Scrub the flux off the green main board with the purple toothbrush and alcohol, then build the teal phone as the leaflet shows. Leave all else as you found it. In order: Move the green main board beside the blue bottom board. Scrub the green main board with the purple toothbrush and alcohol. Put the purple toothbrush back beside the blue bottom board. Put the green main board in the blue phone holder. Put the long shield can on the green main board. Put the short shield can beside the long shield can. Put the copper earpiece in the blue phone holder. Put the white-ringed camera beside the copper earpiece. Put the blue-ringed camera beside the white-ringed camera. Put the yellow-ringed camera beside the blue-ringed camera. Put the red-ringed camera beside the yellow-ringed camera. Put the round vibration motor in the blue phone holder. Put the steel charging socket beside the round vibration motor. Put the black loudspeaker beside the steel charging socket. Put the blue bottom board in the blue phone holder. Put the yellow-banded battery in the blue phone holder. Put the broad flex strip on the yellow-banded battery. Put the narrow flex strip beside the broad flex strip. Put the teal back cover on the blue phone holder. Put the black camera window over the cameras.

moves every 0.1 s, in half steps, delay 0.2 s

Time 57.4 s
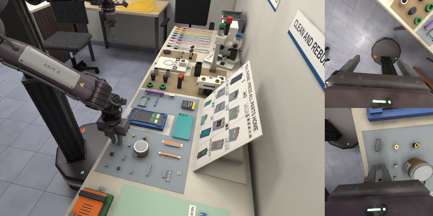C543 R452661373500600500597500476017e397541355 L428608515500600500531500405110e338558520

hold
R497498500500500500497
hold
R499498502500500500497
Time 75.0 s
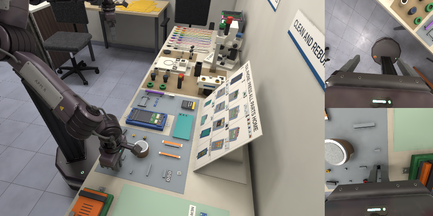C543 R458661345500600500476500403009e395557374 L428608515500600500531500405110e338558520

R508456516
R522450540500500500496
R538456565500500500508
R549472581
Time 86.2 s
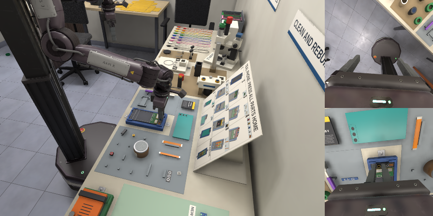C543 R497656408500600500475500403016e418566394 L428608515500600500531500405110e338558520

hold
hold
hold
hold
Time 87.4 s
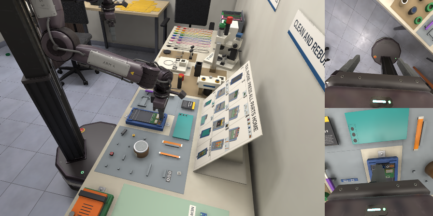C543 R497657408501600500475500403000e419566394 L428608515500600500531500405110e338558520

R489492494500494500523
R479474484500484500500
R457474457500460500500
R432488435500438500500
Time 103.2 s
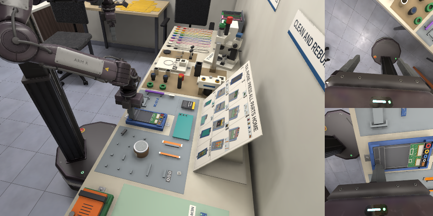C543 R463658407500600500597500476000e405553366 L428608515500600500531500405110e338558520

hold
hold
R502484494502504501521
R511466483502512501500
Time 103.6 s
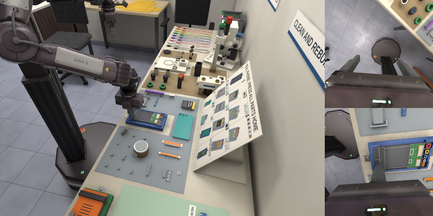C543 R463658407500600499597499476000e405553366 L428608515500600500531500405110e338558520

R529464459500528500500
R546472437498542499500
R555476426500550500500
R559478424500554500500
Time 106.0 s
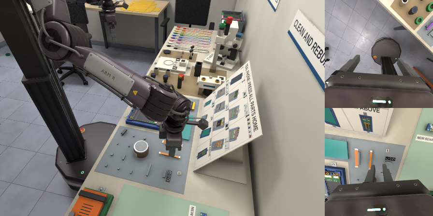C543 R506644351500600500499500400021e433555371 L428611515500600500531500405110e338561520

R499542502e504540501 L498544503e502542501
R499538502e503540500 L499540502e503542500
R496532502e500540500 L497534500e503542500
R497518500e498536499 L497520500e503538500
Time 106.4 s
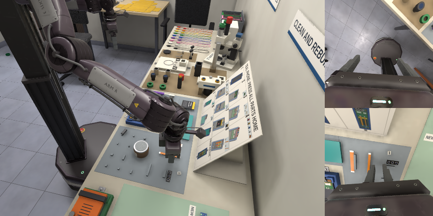C543 R506655351500600500499500400021e434564371 L428621515500600500531500405110e338570520

hold
hold
hold
hold
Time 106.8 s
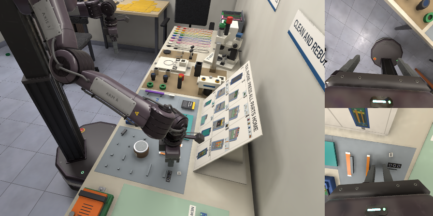C543 R506660351500600500499500400021e433571371 L428626515500600500531500405110e338577520

hold
R512492484
R526488467
R536498457501500498500
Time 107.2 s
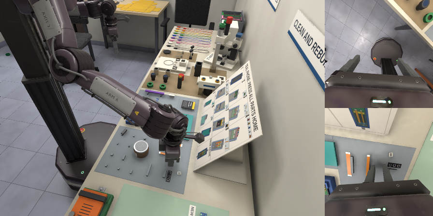C543 R506660351500600500499500400021e433571371 L428626515500600500531500405110e338577520

R533510457
R519506472500500500500
R503500492
hold
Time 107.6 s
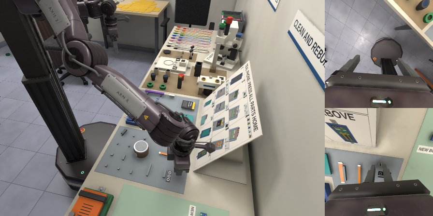C543 R514660342500600501499501400021e444564370 L429626515500600500531500405110e338577520

L496500502
hold
hold
R499508502
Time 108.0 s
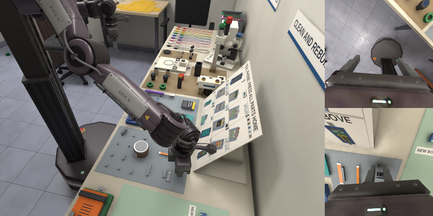C543 R514660341500600500499500400021e446563370 L428626515500600500531500405110e338577520

R499516502500500500497
R498514503
R499506502
R497502500
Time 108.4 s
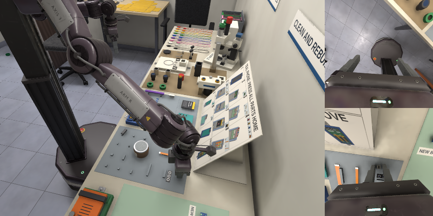C543 R514663341500600501499501400021e447562371 L428626515500600500531500405110e338577520

hold
R496496502500500500497
hold
R497498500498500499497
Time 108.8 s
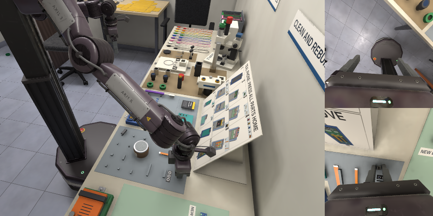C543 R514664341500600500499500400015e448562371 L428626515500600500531500405110e338577520

hold
R498498503500500500497
hold
hold
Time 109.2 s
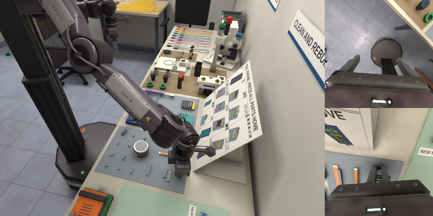C543 R514664341500600500499500400011e448563371 L428626515500600500531500405110e338577520

hold
hold
R497496500
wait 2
R489480514500494500500
R478466529500486500500
R458472551500472500500
R444484573500460500500
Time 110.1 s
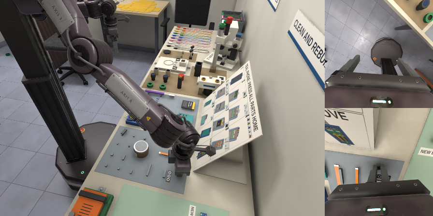C543 R514662342500600500501500400010e446563370 L429626515500600500531500405110e338577520

R437492585500454500500
R437492585500454500500
R436492587502454501500
R437492585502454501500
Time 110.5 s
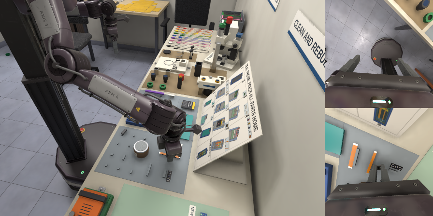C543 R503658356500600499527499404010e429570369 L428626515500600500531500405110e338577520

R437492585502454501500e445512506
R437492585502454501500
R438490584500454500500
R438492584500454500500
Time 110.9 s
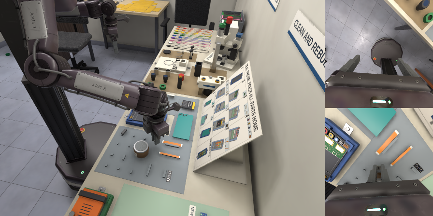C543 R490657375500600500559500419010e415573369 L428626515500600500531500405110e338577520

R438492584502454501500
R438492584502454501500
R439492582500456500500
R444494576500458500500
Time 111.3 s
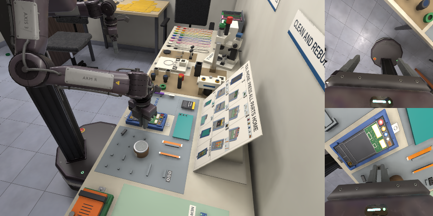C543 R476655393500600500583500444010e406573368 L428626515500600500531500405110e338577520

R456506557500468500500
R471518538500480500500e489500501
R484516518502490501500
hold
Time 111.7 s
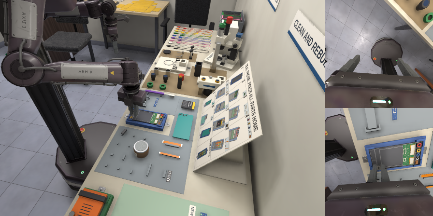C543 R465655409500600499596500472010e402572368 L428626515500600500531500405110e338577520

R499500502501500498500
hold
hold
hold
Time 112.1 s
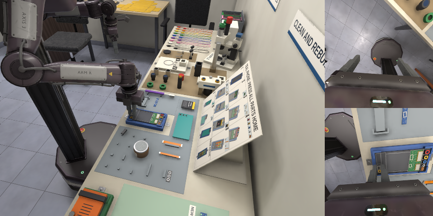C543 R463657411500600500597500476010e401572368 L428626515500600500531500405110e338577520

R498498499
R500498497
R501500498
hold
hold
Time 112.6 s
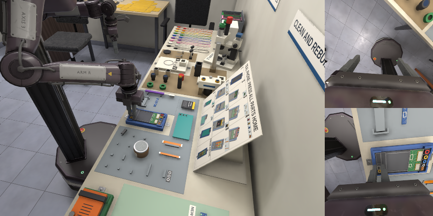C543 R463657411500600500597500476010e401572368 L428626515500600500531500405110e338577520

hold
R497500500
R499504502
R499506502
hold
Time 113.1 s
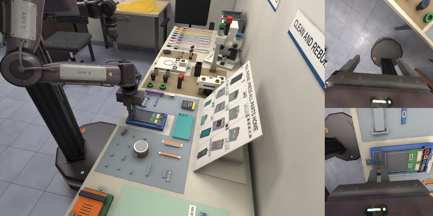C543 R463657411500600500597500476010e401572367 L428626515500600500531500405110e338577520

R497500500
hold
hold
hold
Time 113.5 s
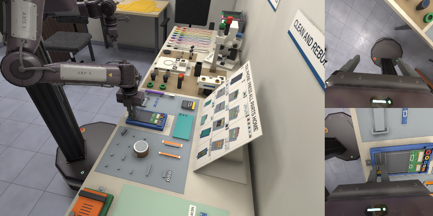C543 R463658411500600500597500476010e401572367 L428626515500600500531500405110e338577520

R500498500500500500505
hold
hold
R497500500
hold
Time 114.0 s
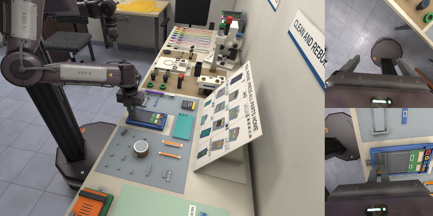C543 R464658411500600500597500476013e401572368 L428626515500600500531500405110e338577520

hold
R497494500
R497486500
R499486502
hold
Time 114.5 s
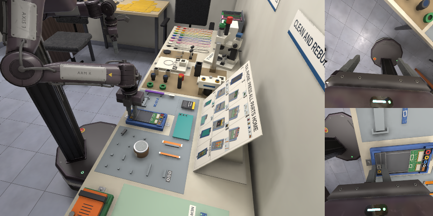C543 R463657411500600500597500476015e401572367 L428626515500600500531500405110e338577520

hold
hold
R497500500500500500485
hold
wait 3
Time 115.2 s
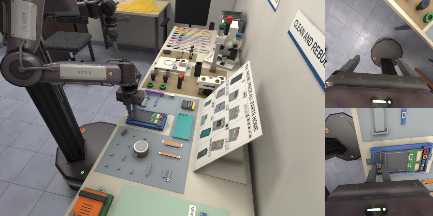C543 R463656411500600500597500476015e401572368 L428626515500600500531500405110e338577520

hold
R500500500
R500504500
R499508502
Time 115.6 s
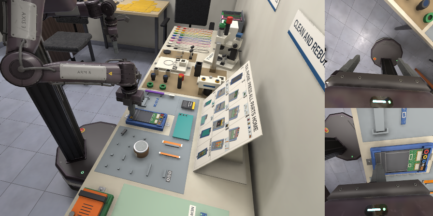C543 R463656411500600500597500476000e401572368 L428626515500600500531500405110e338577520

R497510500
R497512500
R497518500
R497522500
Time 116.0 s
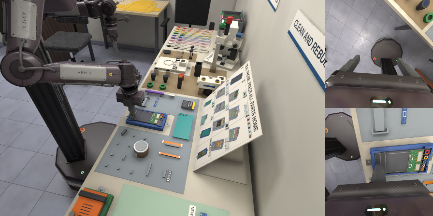C543 R464657411500600500597500476000e401572368 L428626515500600500531500405110e338577520

R497526500
R497528500
hold
hold
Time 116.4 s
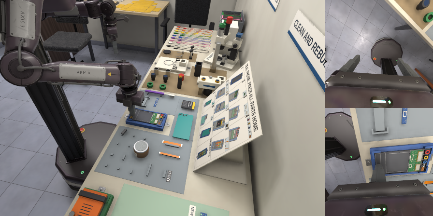C543 R463658411501600500597499476000e401572367 L428626515500600500531500405110e338577520

R497528500
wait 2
R497506500
R496488495500504503522
R488478466500512500500
R477476434500520500500
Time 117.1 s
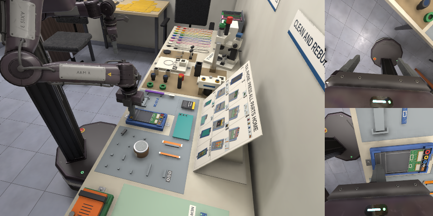C543 R463658411500600500597499476000e401572367 L428626515500600500531500405110e338577520

R469488418500526500500e452466473
R471502417500528500500
R479516436500522500500
R487522457498514499500
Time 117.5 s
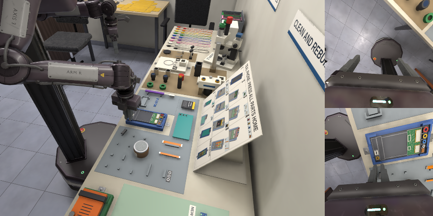C543 R460654399500600500593500463016e394567363 L428626515500600500531500405110e338577520

R493516480
hold
R499498502500500500500
hold
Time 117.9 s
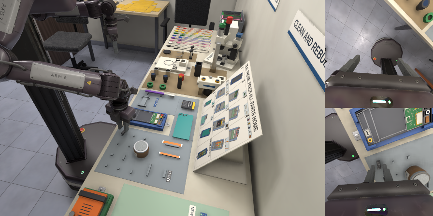C543 R457658388500600500588500452022e389563361 L428626515500600500531500405110e338577520

hold
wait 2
R498500503
hold
R498500503
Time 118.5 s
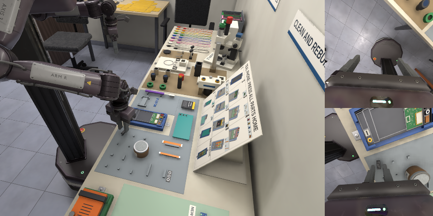C543 R457658388500600500588500452022e389564361 L428626515500600500531500405110e338577520

hold
hold
hold
R497510500
R497518500500500500497
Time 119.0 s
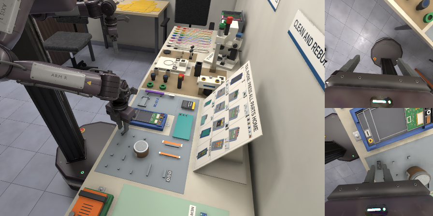C543 R456658389500600500588500452022e389564361 L428626515500600500531500405110e338577520

R497516500
R499508502
R499504502
hold
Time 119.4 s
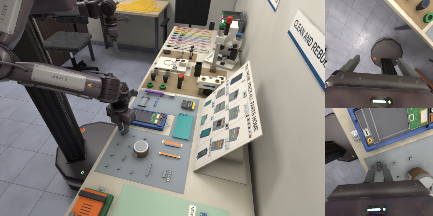C543 R456661389500600500588500452022e390564361 L428626515500600500531500405110e338577520

R497498500500500500497
hold
R498498499500500500497
hold
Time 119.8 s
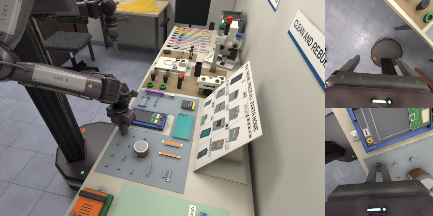C543 R456662389500600500588500452016e390564361 L428626515500600500531500405110e338577520

R499500502501500498497
hold
hold
R500480513500498500500
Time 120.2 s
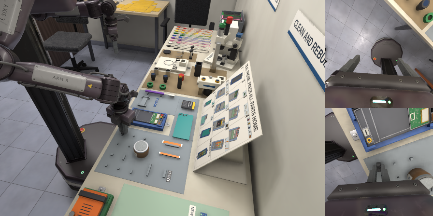C543 R456661388500600500588500452012e390564361 L428626515500600500531500405110e338577520

R505464529500494500500
R516466558498486499500
R522476586500478500500
R527482596500476500500
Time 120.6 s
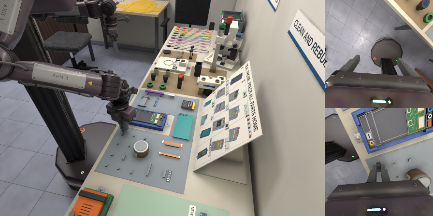C543 R458657393500600500589500455012e391566362 L428626515500600500531500405110e338577520

R528488592500476500500
R521502571500482500500
R512516550500488500500
R503514525
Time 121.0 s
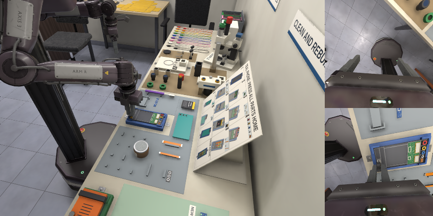C543 R463654410500600500595500470012e400572368 L428626515500600500531500405110e338577520

R500504507500498500500
hold
hold
hold
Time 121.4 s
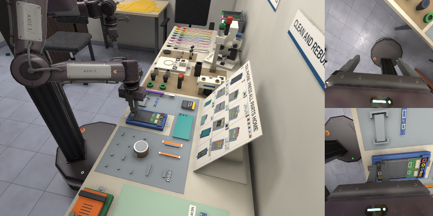C543 R465656417500600500597500476012e404575371 L428626515500600500531500405110e338577520

hold
R498500499
R498504499
R497506500
R497504500
hold
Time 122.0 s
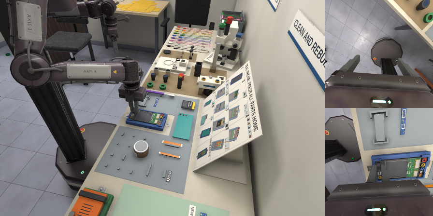C543 R465657417500600500597500476012e404575371 L428626515500600500531500405110e338577520

hold
hold
R499498502500500500505
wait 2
R497500500
